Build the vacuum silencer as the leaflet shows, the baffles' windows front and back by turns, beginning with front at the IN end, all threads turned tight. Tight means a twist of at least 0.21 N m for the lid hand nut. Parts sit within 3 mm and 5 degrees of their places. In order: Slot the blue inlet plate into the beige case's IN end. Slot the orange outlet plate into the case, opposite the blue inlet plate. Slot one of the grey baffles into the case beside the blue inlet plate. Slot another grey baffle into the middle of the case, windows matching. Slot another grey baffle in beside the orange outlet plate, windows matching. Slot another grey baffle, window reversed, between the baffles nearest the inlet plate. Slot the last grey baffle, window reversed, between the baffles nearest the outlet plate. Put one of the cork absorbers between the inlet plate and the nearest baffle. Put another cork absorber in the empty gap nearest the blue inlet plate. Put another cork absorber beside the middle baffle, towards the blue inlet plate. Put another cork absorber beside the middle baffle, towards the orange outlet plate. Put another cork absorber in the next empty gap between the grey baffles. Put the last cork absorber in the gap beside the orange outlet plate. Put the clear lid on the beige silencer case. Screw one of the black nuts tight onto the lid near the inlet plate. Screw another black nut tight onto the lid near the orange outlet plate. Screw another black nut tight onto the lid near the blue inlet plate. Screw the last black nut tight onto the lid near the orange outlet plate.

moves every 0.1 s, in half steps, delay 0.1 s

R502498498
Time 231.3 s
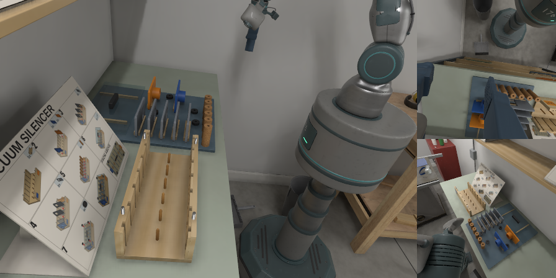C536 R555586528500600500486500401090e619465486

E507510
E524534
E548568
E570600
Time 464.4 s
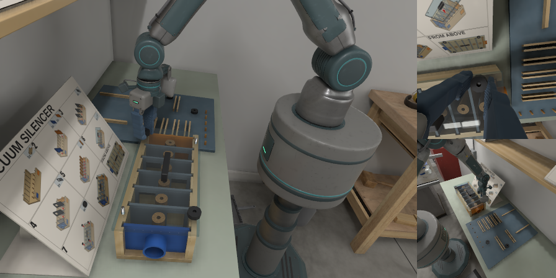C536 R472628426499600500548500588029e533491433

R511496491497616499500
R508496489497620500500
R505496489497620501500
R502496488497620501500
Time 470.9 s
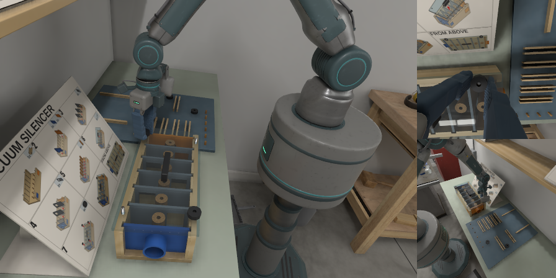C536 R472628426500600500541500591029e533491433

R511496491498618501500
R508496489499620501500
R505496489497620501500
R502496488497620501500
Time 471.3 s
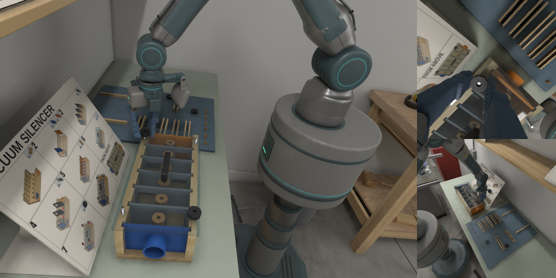C536 R474628424500600501594500534029e534490432

R500496488498620502500
R497496490498620500500
R493496492498620501500
R492496493498620501500
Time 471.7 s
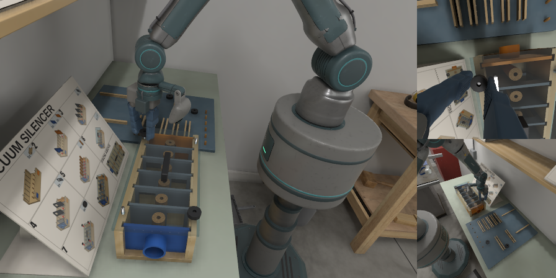C536 R473629421501600501587500451029e533491430

R490494495497620503500
R488494499498620503500
R488494501499620502500
R489494506500620502500
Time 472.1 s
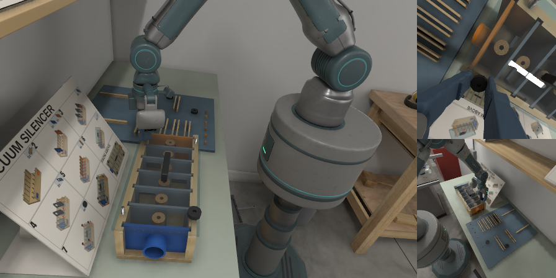C536 R471629419501600500519500402029e532492430

R490494508500620502500
R493494512500620502500
R493494514501620502500
R497494515501620502500
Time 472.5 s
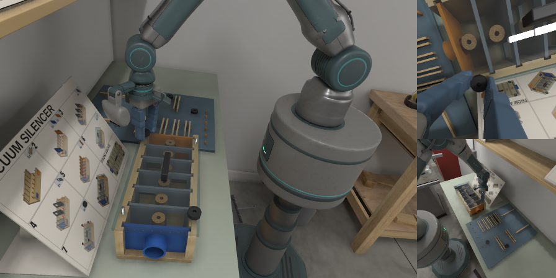C536 R468629420501600500438500422029e531493430

R499494517500620503500
R502494517499620502500
R505494518500620500500
R507494516500620500500
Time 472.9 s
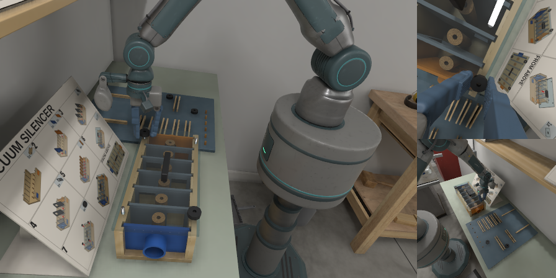C536 R467629422500600500400500496029e531493432

R511494516500620500500
R514494514500616500500
R514494510500598500500
R513494507500574500510
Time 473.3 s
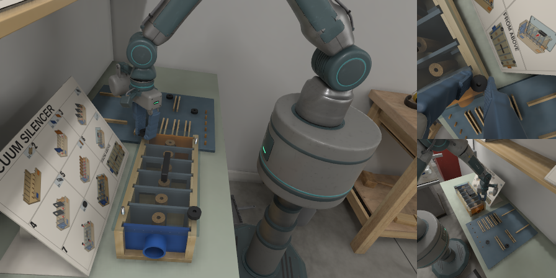C536 R468629425500600500432500573029e531492433

R509494504500542500509
hold
R504496502499502497500
R502498501499498497500
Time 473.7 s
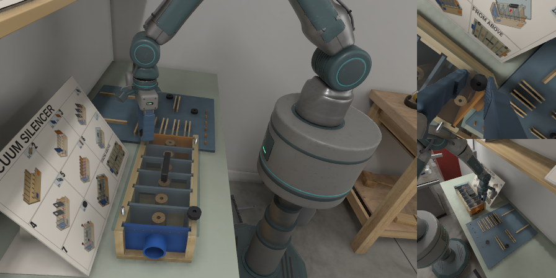C536 R469628426499600500461500592038e532492433

R498498504500486500500
R496498505500468500500
R493498501500434500500
R492498493500406500500
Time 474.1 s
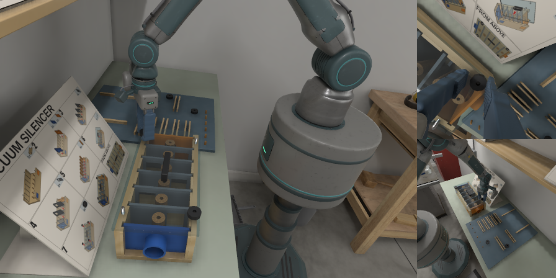C536 R468628426500600500452500588038e531492434

R492498487500390500500
R492496485500386500500
R496496486501386502500
R501498485500388500500
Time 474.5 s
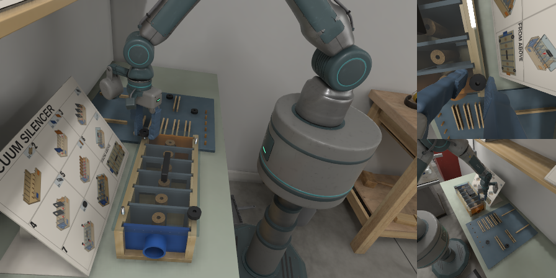C536 R466628424501600500405501533038e530494433

R506498483500388500500
R507498485500386500500
R512496489500386500500
R515496490498388499500
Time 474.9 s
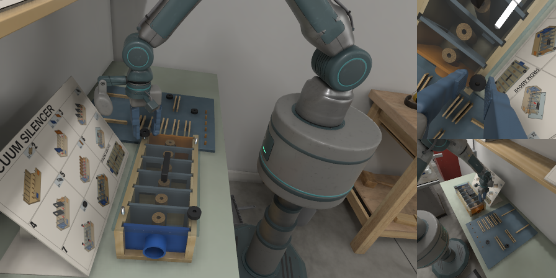C536 R466628420500600501411501454038e530494430

R515496492498388499500
R516498495500388500500
R519498497500388500500
R521498500500386500500
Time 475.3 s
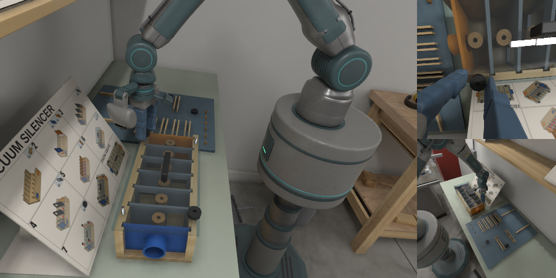C536 R469628418500600500473500404038e532493429

R518496505500386500500
R517496508500388500500
R517498512500388500500
R515498514501388498500
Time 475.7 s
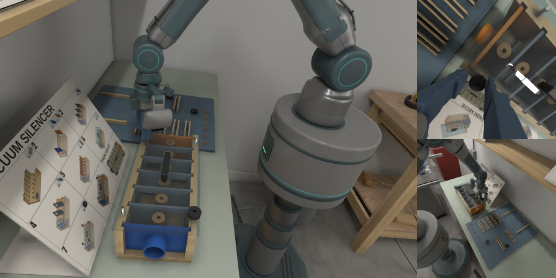C536 R473628419500600500551500414038e533491430

R512498517501386499500
R506496515500390500500
R502496514500410500500
R496498511500434500484
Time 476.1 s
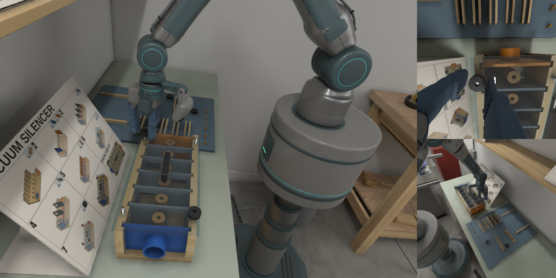C536 R474628422500600500598500478038e534490431

R496498506500464500500
hold
hold
hold
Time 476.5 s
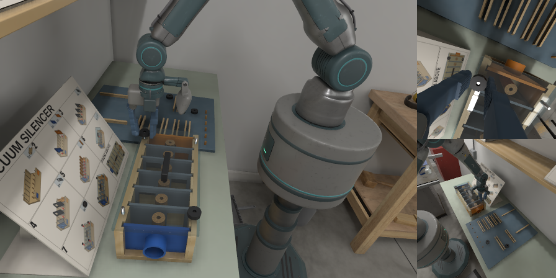C536 R474628423501600500600499509031e534490432

hold
R500498500502526502500
R498498496502556502500
R498498492500584502500
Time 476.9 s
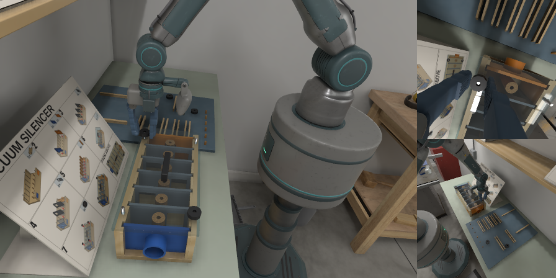C536 R474628422501600501600500498031e534490432

R495498490498604502500
R494498491499614502500
R490498493499618503500
R489498496500618503500
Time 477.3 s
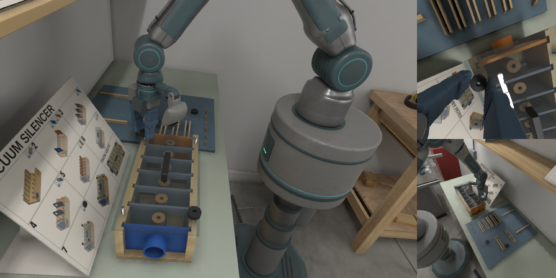C536 R473628420501600501573500432031e533491430

R487498499500618503500
R487496502499616502500
R488496505499616502500
R489496509500618502500
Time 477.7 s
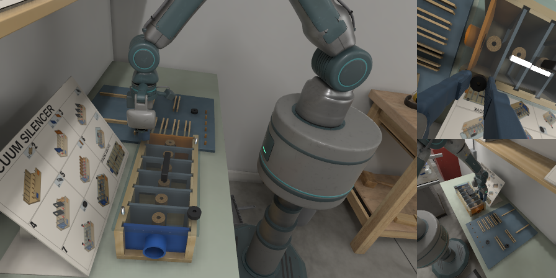C536 R470628419501600500500500400031e532492430

R491496511500618502500
R492496513501616502500
R495496516501616502500
R497496518501618502500
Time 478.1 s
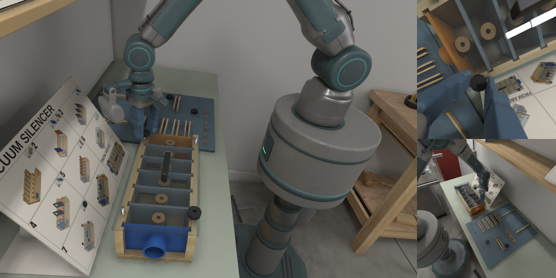C536 R467628420501600499426500432031e531493430

R501496518502618501500
R504496520502618501500
R506496518500614500500
R510496514500598500500
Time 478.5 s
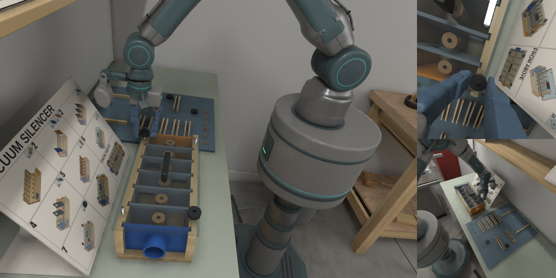C536 R466628423500600500400500508030e531493432

R508496509500574500500
R506496506501542497500
R506498504501518497500
hold
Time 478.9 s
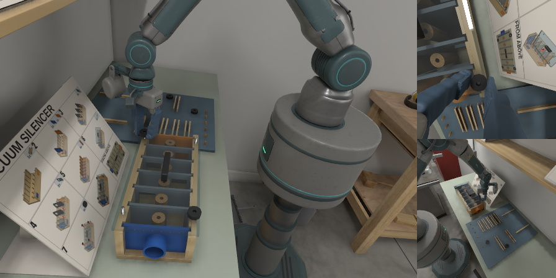C536 R467628424500600500413500549030e531493433

hold
R506498503500516500500
R507498505500532500500
R509498507500546500500
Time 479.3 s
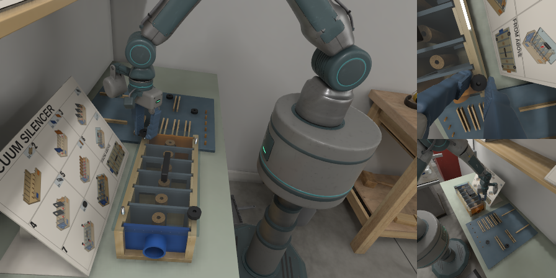C536 R467628424500600500416500554031e531493433

R511498505499550498500
R508498504499534498500
hold
hold
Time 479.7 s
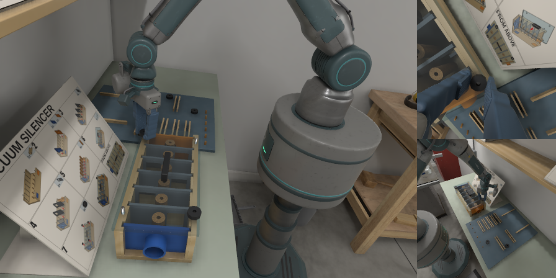C536 R468628425500600500432500574031e531492433

hold
R506496500500502500513
hold
hold
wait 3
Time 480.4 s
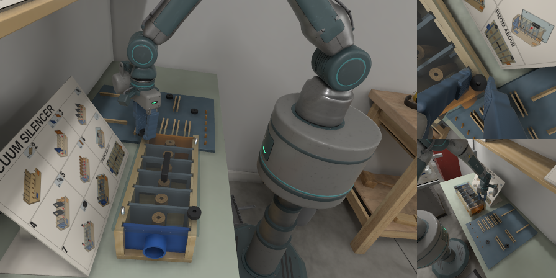C536 R468628425500600500433500574031e531492433

hold
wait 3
R503484503
R502468507
R502440507500498500500
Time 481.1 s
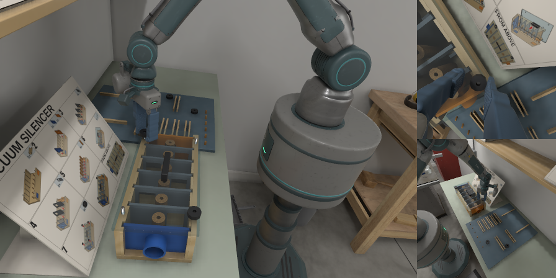C536 R468628425500600500433500574044e532492433

R505424513500492500500
R514432526500476500500
R525454543501456499500
R536478562501434499500
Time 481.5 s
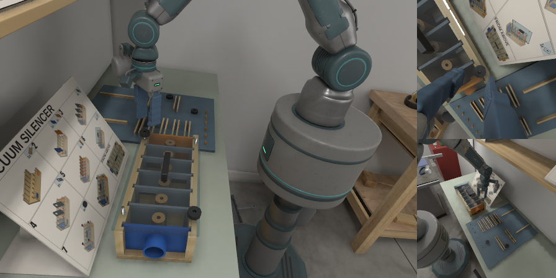C536 R469615428499600500427500569044e538485436

R544490577500418500500
R550498587499408498500
R550498590500404500500
R551498590502404500500
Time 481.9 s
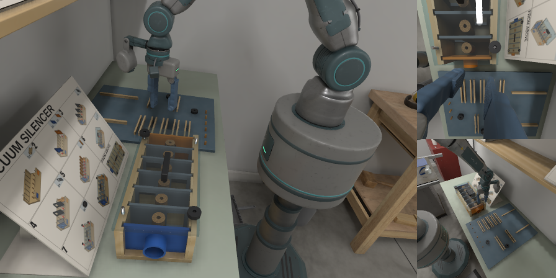C536 R477612443500600500402500521044e544480443

R552496589502404500500
R552496588502404498500
R551498588503404499500
R550498588503404499500
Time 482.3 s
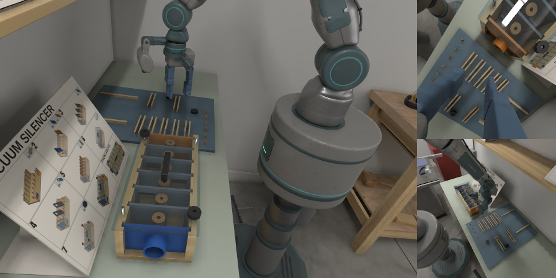C536 R487612461500600500411500454044e550476452

R551498588501404498500
R552498588501404499500
R550500587502404499500
R550504585502404499500
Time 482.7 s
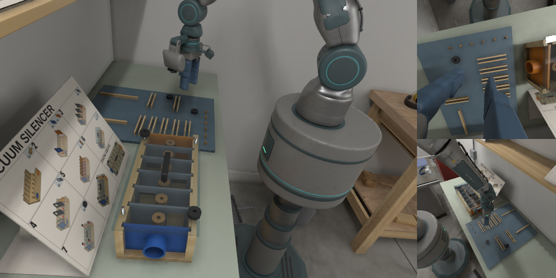C536 R497612479500600499461499408044e555474460

R549514583502406500500
R545542576502416498500
R536570563502430498500
R524598542502454499500
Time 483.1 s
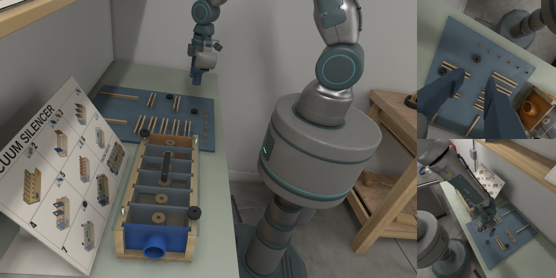C536 R507616496500600499526499403044e557475470

R512612522503474499500
R508604506503488499500
R503580499
R502548497
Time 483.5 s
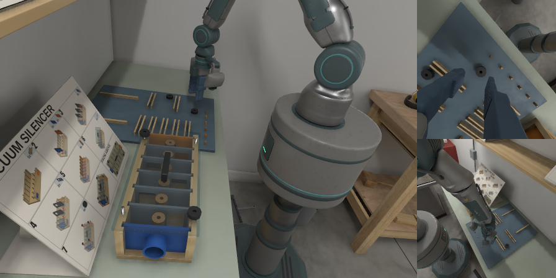C536 R510638503501600499548499412044e546487481

R502524497
hold
hold
hold
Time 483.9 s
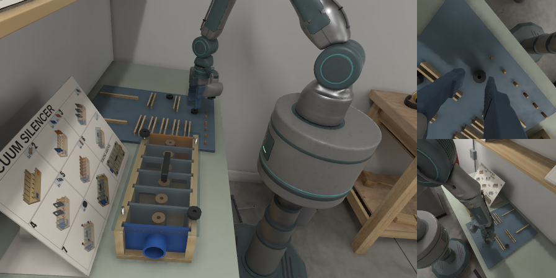C536 R511645503501600500548500412044e542492483

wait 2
R501498498
hold
R500498496
hold
R500498496
R502498497
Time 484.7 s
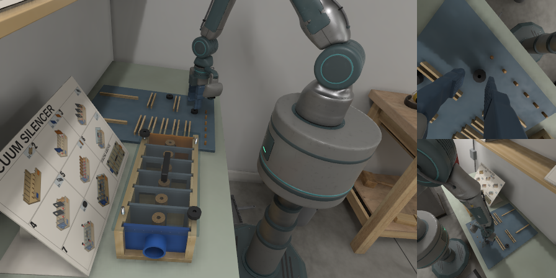C536 R510645502500600500548500412044e542492483

hold
R501498498500502500500
R501504498499510502500
R499512497499518502500
R500524496502524501500
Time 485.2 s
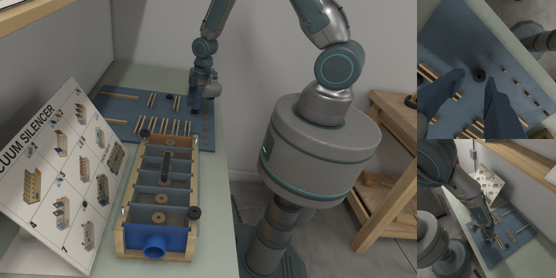C536 R510646502500600500544500410044e541493483

R499532497502526501500
R500534500500518500500
R499528504
R501516503
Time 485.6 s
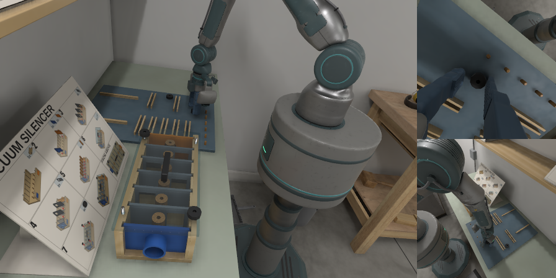C536 R510652502500600500530500405044e538498485

hold
hold
R501496496500500500479
hold
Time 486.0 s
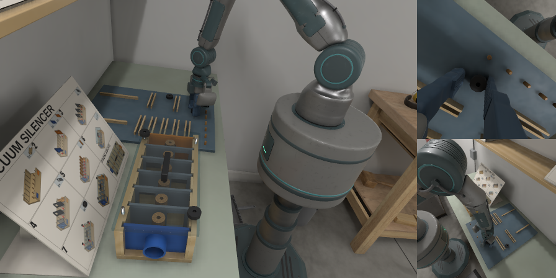C536 R510654503500600500530500405044e537499486

hold
hold
hold
hold
R503498499502500501491
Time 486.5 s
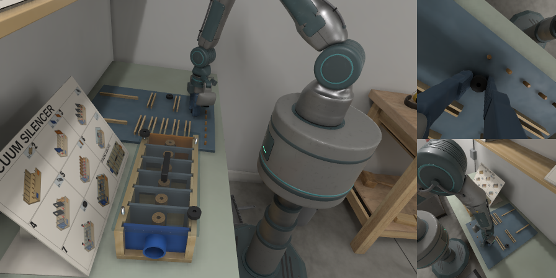C536 R509654503500600500530500405029e537499486

hold
hold
hold
R501484498
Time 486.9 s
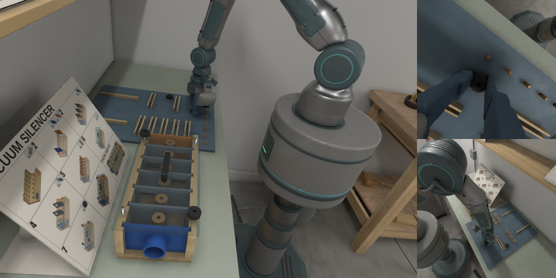C536 R510654503500600500530500405029e536499486

R501466498
R503434499
R503408497
R500384494500496500500
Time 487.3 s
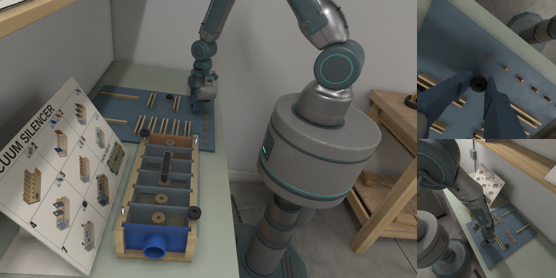C536 R509645503500600501530501405029e540494484

R497374484498492499500
R492386461498478499500
R486412433500462500500
R476448401501444498500
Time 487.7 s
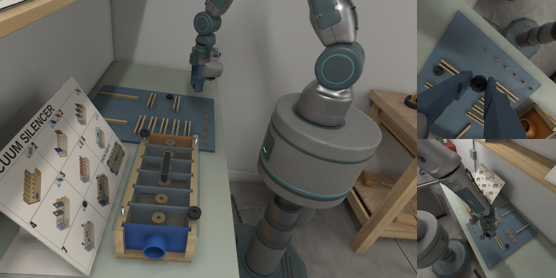C536 R508622498499600500541501409029e553479474

R470474379499430497500
R465490367498422499500
R466496365497420500500
R467498364498420501500
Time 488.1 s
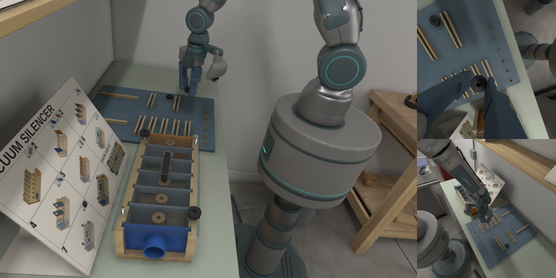C536 R502617474500600501580500439029e555474460

R467498367498420501500
R465498366498420501500
R465498366498422499500
R467500365498422500500
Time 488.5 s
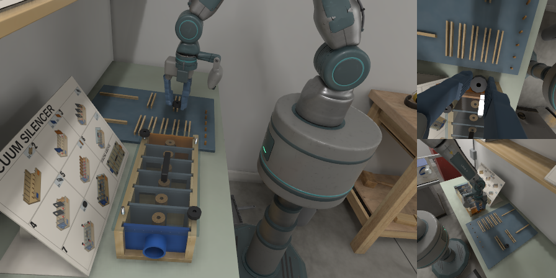C536 R494616447500600501600500492029e551475446

R468500366496420500500
R466500366496420499500
R466498367498420499500
R466498366497420501500
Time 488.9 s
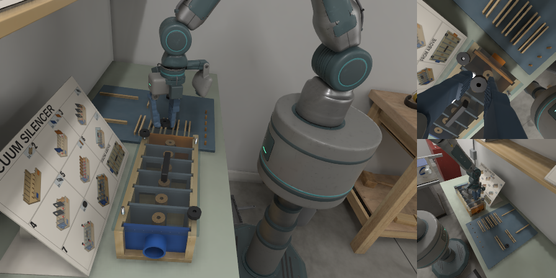C536 R487616419501600501588499547029e547478433

R468500368497420501500
R468500369497420500500
R467500367498420501500
R467498367498422501500
